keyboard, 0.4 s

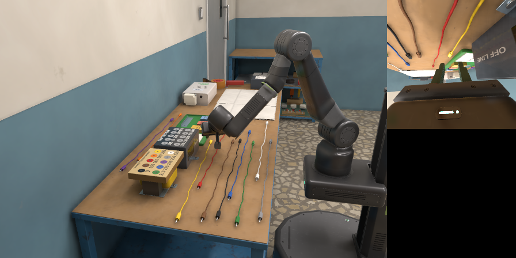R 65 564 1304, -10 65 76, -99 0 -13, 33. Base. Camera 628, -1 38 93, 100 3 0

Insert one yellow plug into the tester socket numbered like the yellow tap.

> a4 f22 w34
